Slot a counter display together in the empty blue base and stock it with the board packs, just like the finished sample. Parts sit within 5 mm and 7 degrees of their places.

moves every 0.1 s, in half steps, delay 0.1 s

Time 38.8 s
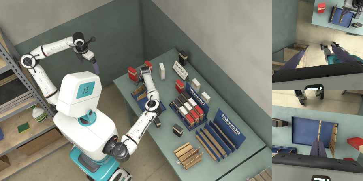C558 R490910499500600499452501588003e500831426 L403828499500600500578500437128e332775479

hold
R502500500
hold
hold
hold
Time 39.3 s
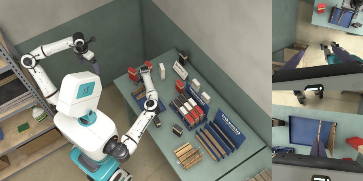C558 R490910500500600500452500588003e499832426 L403828499500600500578500437128e332775479

hold
R500514502
R500528502
R498534500
R500530500
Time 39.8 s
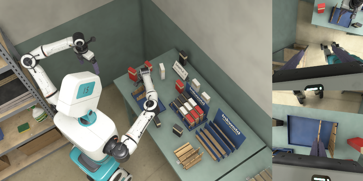C558 R490915500500600500452500588003e498834427 L403828499500600500578500437128e332775479

R500526500
R500520502
R500514500
R500510500
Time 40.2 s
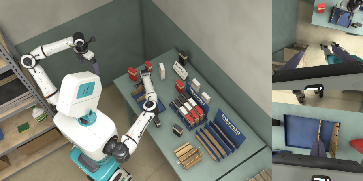C558 R490920500500600500452500588003e498837427 L403828499500600500578500437128e332775479

R500506500
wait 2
R500500500500500500510
R500500500500500500505
hold
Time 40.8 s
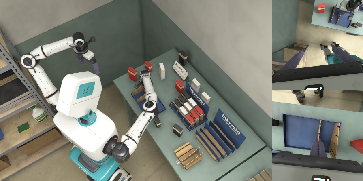C558 R490920500500600500452500588005e498837427 L403828499500600500578500437128e332775479

hold
hold
R500500500
hold
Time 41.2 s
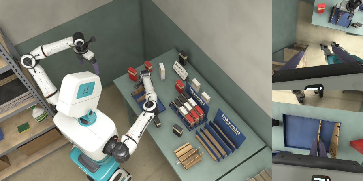C558 R490920500500600500452500588005e498837427 L403828499500600500578500437128e332775479

hold
hold
hold
hold
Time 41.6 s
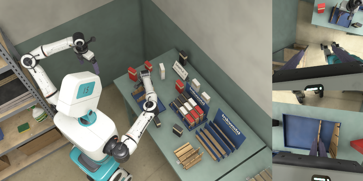C558 R490920500500600500452500588005e498837427 L403828499500600500578500437128e332775479

hold
hold
hold
hold
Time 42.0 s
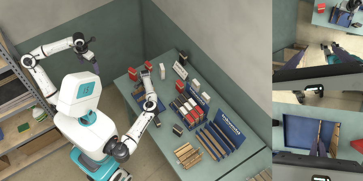C558 R490920500500600500452500588005e498837427 L403828499500600500578500437128e332775479

hold
hold
hold
hold
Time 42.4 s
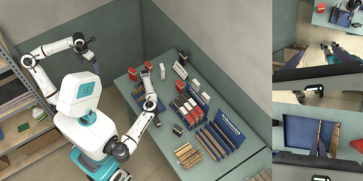C558 R490920500500600500452500588005e498837427 L403828499500600500578500437128e332775479

hold
R500500500500500500510
hold
hold
hold
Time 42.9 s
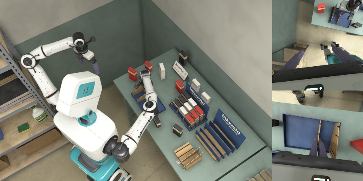C558 R490920500500600500452500588016e498837427 L403828499500600500578500437128e332775479

hold
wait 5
R500484500
R500462500
R500434500
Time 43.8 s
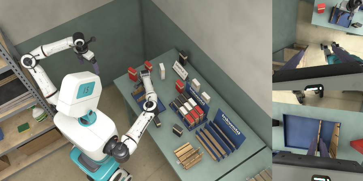C558 R490918500500600500452500588015e498835427 L403828499500600500578500437128e332775479

R500418498
R502418496
R507430488
R522454461e540462464
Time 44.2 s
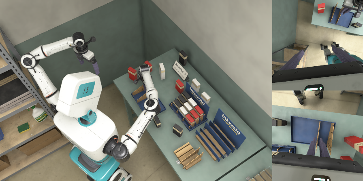C558 R490901499500600500452500588015e501826425 L403828499500600500578500437128e332775479

R539474434e565466439
R550488414e576478422
R554492405500500502507e574482414
R553498403
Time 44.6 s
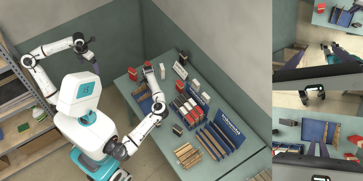C558 R499896485501600501452500587015e516820409 L403828499500600500578500437128e332775479

R553498403498498500500
R555502403
R555502403
R555504401
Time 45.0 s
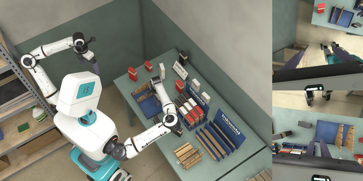C558 R511895464501600501451499587022e528819388 L403828499500600500578500437128e332775479

R555502401498498502500
R553502403e517500403
R554504405
R554504405
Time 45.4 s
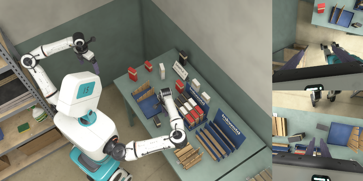C558 R523896443500600501450499587022e532820365 L403828499500600500578500437128e332775479

R553504403
R553504403
R553504403498498500500
R555504403
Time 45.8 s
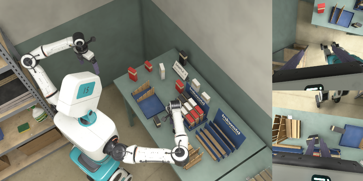C558 R535897422499600501450499587022e531824344 L403828499500600500578500437128e332775479

R556504405
R554504405
R554502405
R554502405
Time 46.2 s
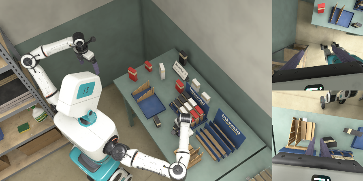C558 R547898401499600501449499586022e525830327 L403828499500600500578500437128e332775479

R552502409498498498500
R541502428
R526502455
R513500479
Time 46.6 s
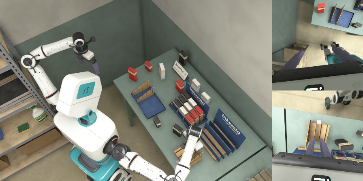C558 R557898384500600501448499586022e520833318 L403828499500600500578500437128e332775479

R504500494
R500500500500500500500
hold
R500502500
R502516500
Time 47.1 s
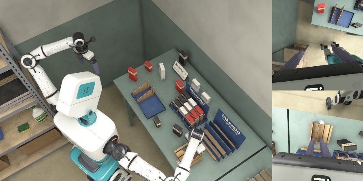C558 R558898382500600500448500586022e520833317 L403828499500600500578500437128e332775479

R502532500
R502556500
R500572500
R500570500
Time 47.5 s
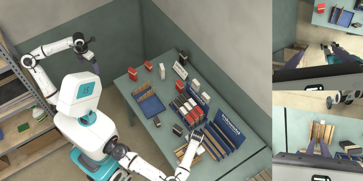C558 R558909382499600500448500586022e520833318 L403828499500600500578500437128e332775479

R500556500
R500540500
R500526500
R500514500
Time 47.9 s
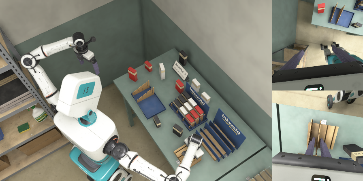C558 R558919382500600500448500586022e521834319 L403828499500600500578500437128e332775479

hold
hold
R500498500500500500478
hold
hold
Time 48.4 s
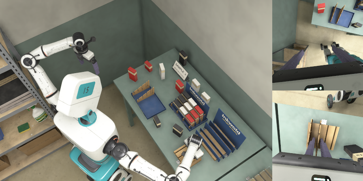C558 R558919382500600500448500586021e521834319 L403828499500600500578500437128e332775479

hold
hold
hold
R500484500
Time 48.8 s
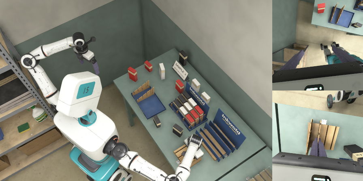C558 R558919382500600500448500586003e521834319 L403828499500600500578500437128e332775479

R500466502
R498446502
R496432506
R487426523
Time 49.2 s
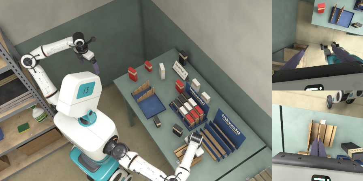C558 R558908383500600501448500586003e520833318 L403828499500600500578500437128e332775479

R476432543
R463444564
R454456578
R450468586500502500500
